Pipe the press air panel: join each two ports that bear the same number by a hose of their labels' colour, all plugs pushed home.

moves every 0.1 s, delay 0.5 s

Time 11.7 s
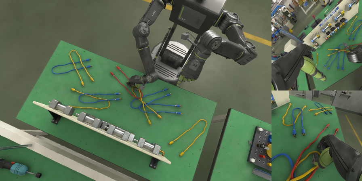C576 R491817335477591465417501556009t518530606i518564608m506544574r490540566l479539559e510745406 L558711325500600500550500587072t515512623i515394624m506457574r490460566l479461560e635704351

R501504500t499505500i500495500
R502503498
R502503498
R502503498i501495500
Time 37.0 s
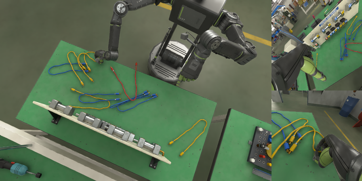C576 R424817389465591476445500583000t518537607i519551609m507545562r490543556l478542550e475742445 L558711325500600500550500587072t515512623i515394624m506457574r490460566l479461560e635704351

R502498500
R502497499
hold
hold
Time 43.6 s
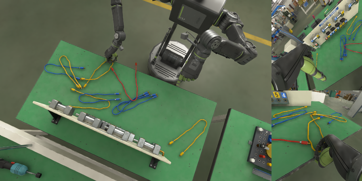C576 R453816386513590459404501471000t518537606i519554608m507544565r490542557l478541552e469745484 L558711325500600500550500587072t515512623i515394624m506457574r490460566l479461560e636704351

R502495500
R502487500t500501500
R501473501
R501463501
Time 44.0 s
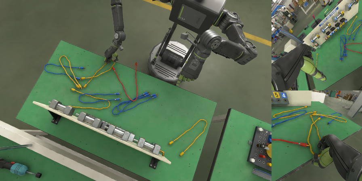C576 R453816386513590459404501471014t517526606i517568607m506543574r490541565l479539559e469745484 L558711325500600500550500587072t515512623i515394624m506457574r490460566l479461560e636704351

R501468500
R502480500
R501490500
hold
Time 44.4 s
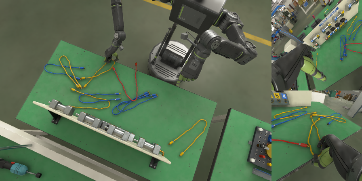C576 R453813386513591459404501471014t517526607i517568607m506543574r490541566l479539559e469743486 L558711325500600500550500587072t515512623i515394624m506457574r490460566l479461560e636704351

hold
hold
R502498501
B505498501
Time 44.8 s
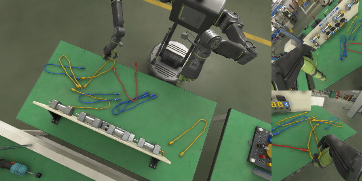C576 R453802386513590459404501471014t517527606i517568607m506543574r490541566l479539559e469741488 L558711325500600500550500587072t515512623i515394624m506457574r490460566l479461560e636704351

B513496503
B523493506
B532490508
B540487509
B546485510
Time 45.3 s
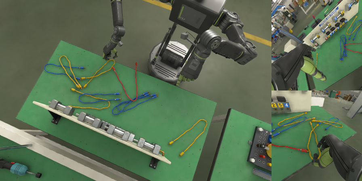C576 R453801386513590459404501471014t517527606i517568607m506543574r490541566l479539559e469741488 L558711325500600500550500587072t515512623i515394624m506457574r490460566l479461560e635704350

B550484512
R501499500 B553483513
B554483513
B554483513
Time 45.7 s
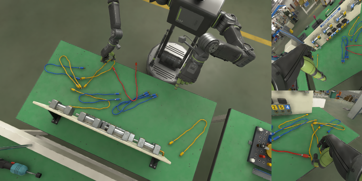C576 R446801376514590459405500469014t517527606i517568607m506543574r490541566l479539559e458741475 L553710317500600499548501588072t515512623i515394624m506457574r490460566l479461560e627704342

B553484512
B549485511
B544486510
B537488509
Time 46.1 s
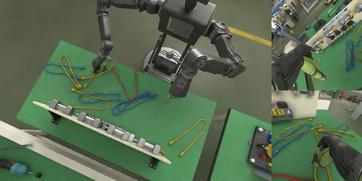C576 R431802354515590460406501466014t517527606i517568607m506543574r490541566l479539559e440741454 L540711299500600500545500589072t515512623i515394624m506457574r490460566l479461560e614704327

B528491507
B520494505
B510496503
hold
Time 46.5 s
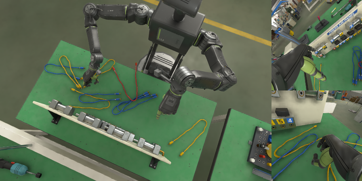C576 R418802332517590461407501463014t517527606i517568607m506543574r490541566l479539559e424741433 L528711280500600500542500591072t515512623i515394624m506457574r490460566l479461560e603704312

hold
hold
hold
hold
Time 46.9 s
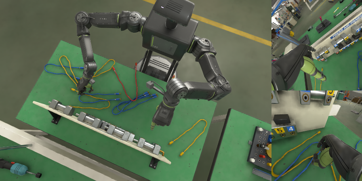C576 R412802320518590461408501461014t517527606i517568607m506543574r490541566l479539559e417741424 L523711271500600500540500592072t515512623i515394624m506457574r490460566l479461560e598703305

hold
hold
hold
hold
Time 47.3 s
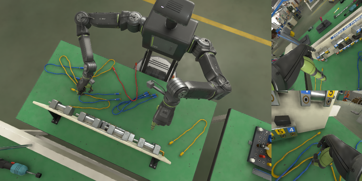C576 R412801321517590461408501461014t517527606i517568607m506543574r490541566l479539559e417741424 L524710272500600499540501592072t515512623i515394624m506457574r490460566l479461560e598703306

hold
L498507505t500489501i500511501
L494516510
L489525516t500487500i500513499
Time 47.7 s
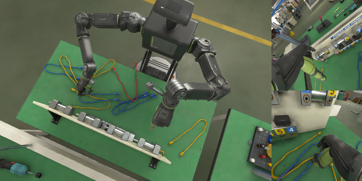C576 R412802320518590461408501461014t517527606i517568607m506543574r490541566l479539559e417741423 L523711271500600500540500592072t515512623i515394624m506457574r490460566l479461560e598704306

L486532521501501500500t500490496i500513488
L483538525505505501500t500488490i500515483
L482540526509508501500t501488484i501511486
L482541526510509501500t501490486i501510493
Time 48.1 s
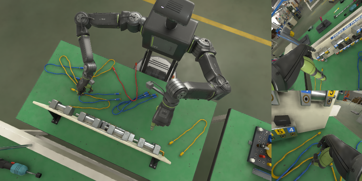C576 R412801320517590461408501461014t517527606i517568607m506543574r490541566l479539559e417741423 L522713273500600500540500592062t515506624i515402625m506457574r490460566l479461560e598705305

L482541527510510501500t501489492i501510499
L482542527509510500500t501490497i501505500
L482542527508510500500t500495499i500504500
L482542526506510500500i500502500
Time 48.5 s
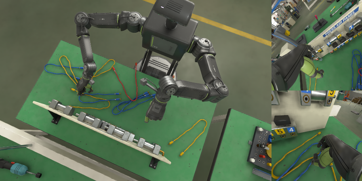C576 R412801320517590461408501461014t517527606i517568607m506543574r490541566l479539559e417741423 L515728282500600504544496590036t515490618i516421611m506457574r490460566l479461560e596713302

L482542526505509501500
L482543526505509502500t500498500
L482542526504509504500t500499500i500503499
L483543526503510505500t500494498i501507497m500500498r500500497l500500498
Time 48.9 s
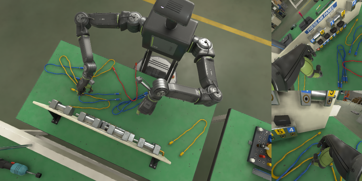C576 R412801320517590461408501461014t517527606i517568607m506543574r490541566l479539559e417741423 L507747294501598518557484581018t517477607i517430608m506457574r490460566l479461560e593723299

L483543525502510506500t500498500i500502499m500499500r500500499l501500500
L483543525502509508500i500497501m500500501r500500501
L483544525502509510500l500500501
L484544524503510511500r500500501
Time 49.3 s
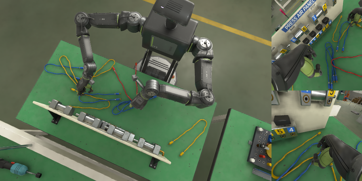C576 R412801320517590461408501461014t517527606i517568607m506543574r490541566l479539559e417741423 L498765305503597525568479570016t517476606i517432608m506457574r490460566l479461560e588734298

L485544523504510512500t501501500
L486543521504509512500
L488540517504508511500
L493530511503505508500
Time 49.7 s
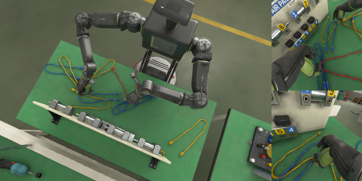C576 R412801320517590461408501461014t517527606i517568607m506543574r490541566l479539559e417741423 L490785316497596529579485559013t517473606i518434607m506457574r490460566l479461560e585748298

L498519506502502505500
L500509503501501502500
hold
L501499500
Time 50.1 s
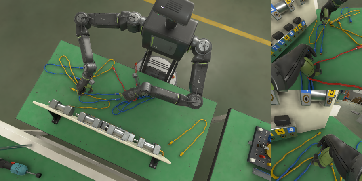C576 R412801320517590461408501461014t517527606i517568607m506543574r490541566l479539559e417741423 L482804326486593535589496546014t517474606i518432608m506457574r490460566l478461560e586764302

hold
hold
hold
L502498500
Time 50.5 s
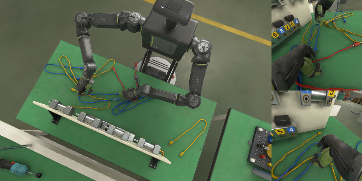C576 R412801320517590461408501461014t517527606i517568607m506543574r490541566l479539559e417741423 L480811329482591538591500542014t517474606i518432608m506457574r490460566l478461560e587769303

L502497500
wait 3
L499505500t500498499i500503499
L496510499t500490497i501510496m500500498r500500498l501500498
L497512500t500496499i500504498m500500499r500500499l501500500
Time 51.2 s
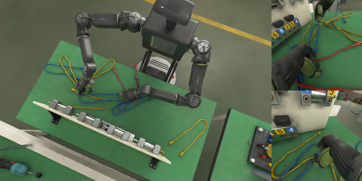C576 R412801320517590461408501461014t517527606i517568607m506543574r490541566l479539559e417741423 L480811328482591538591500542014t517474606i518432608m506457574r490460566l478461560e587768303

L500510500t501489496i502510496m500500498r500500498l500500498
L501509500t500502501i500500501m500500501r500500501l500500501
L502507501t501495498i501507498m500499499r500500499l500500499
Lt500505503i499494503m500499502r500500501l500500501
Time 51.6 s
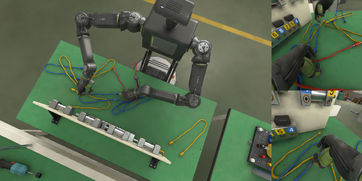C576 R412801320517590461408501461014t517527606i517568607m506543574r490541566l479539559e417741423 L479813328482591538591500542009t517471605i518436607m506457574r490460566l479461559e586770304

Lt500505503i499494503r500500501
L501501500t499507504i498492504
Lt499506503i499494503
Lt498505503i498495503
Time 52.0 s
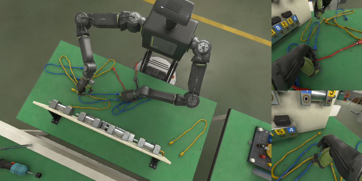C576 R412801320517590461408501461014t517527606i517568607m506543574r490541566l479539559e417741423 L479817328482591538591500542001t518465604i519442605m506457573r490460565l479461559e586772305

Lt499505503i499495503
Lt498504502
Lt498504502
Li499497502
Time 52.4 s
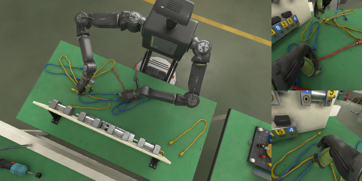C576 R412801320517590461408501461014t517527606i517568607m506543574r490541566l479539559e417741423 L479817328482591538591500542007t518468606i518437607m506456575r490460566l479461559e586771305

Lt499502500i500499500
Lt500497499i501504499m500500498r500500499l500500499
Lt500494497i501507497m500500497r500500497l501500497
Lt501487494i502513494m500500497
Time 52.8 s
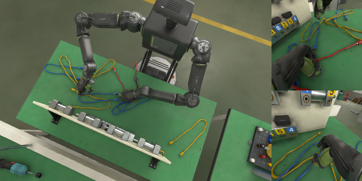C576 R412801320517590461408501461014t517527606i517568607m506543574r490541566l479539559e417741423 L479817328482591538591501542009t518470607i518436608m506456575r490460566l479461559e586771305

L502503501t501480490i503518490m500500497r500500497l501499497
Lt502481490i504517490m500500497r500500497l501500498
L502501501t502482491m500500497r500500497l500500498
Lt502482489i503517489m500500497r500500497l500500498
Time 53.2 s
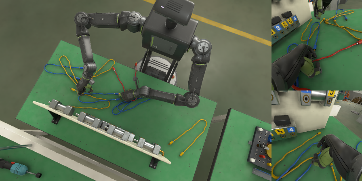C576 R412801320517590461408501461014t517527606i517568607m506543574r490541566l479539559e417741423 L479817328482591538591500542006t518468605i519439606m506456573r490460565l479461558e586771305

Lt502481488i504518488m500500497r500500497l500500498
L501503500i504519487m500500497l500499498
Lt502481487i504520487m500500497r499499498l500499498
Lt502480486m500500497
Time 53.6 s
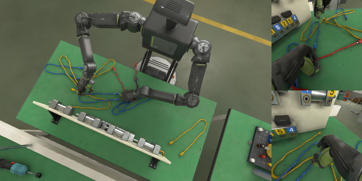C576 R412801320517590461408501461014t517527606i517568607m506543574r490541566l479539559e417741423 L479817328482591538591500542000t519461604i519444605m506456569r491460561l479461555e586772305

Li504521486m500499498l500499499
Lr500499499
Lt503479485l500499499
Lr500498499
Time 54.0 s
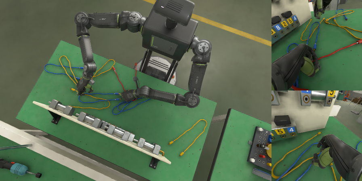C576 R412801320517590461408501461014t517527606i517568607m506543574r490541566l479539559e417741423 L479817328482591538591501542000t519460604i519444606m506456565r490460558l479460552e586772305

Li505521485
L502500501
L503492500500500500500
L503480498t503478484i505522484
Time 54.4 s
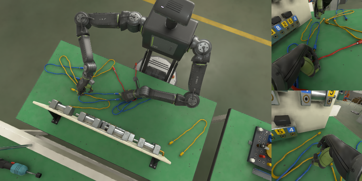C576 R412801320517590461408501461014t517527606i517568607m506543574r490541566l479539559e417741423 L479817328482591538591501542000t519460605i519445607m506455563r490459556l478459551e586771305

L503467497t503479485i505521485m500500499
L504460497499499501500t502482488i504517488r500499499l500499499
L504456499t501486491i503514491m500499498r500499498
L504455500500498502500t501488493i503512493
L504454500499497502500m501500500r499500500
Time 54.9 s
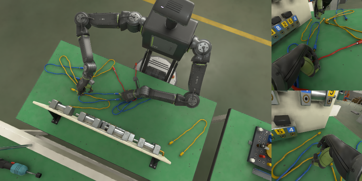C576 R412802320518590461408501461014t517527606i517568607m506543574r490541566l479539559e417741423 L479815328482591538591500542000t518460606i519445608m506455563r490457556l478458551e586770304

L505455500499496503500m500501501r500500501l500501501
L505455500499495503500
L505456501499494503500
L504455501498494504500l501500500
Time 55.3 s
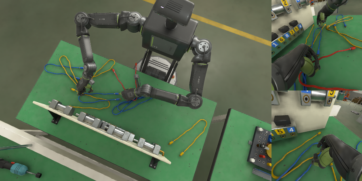C576 R412801320517590461408501461014t517527606i517568607m506543574r490541566l479539559e417741423 L480798326480591537590502543000t518461606i519446608m506454561r490457555l478457550e587761301

L505455500498493505500
L506455499499491505500
L507456499499489505500t501486492i503513492m500500501
L508456498499487506500t501484490i503515490
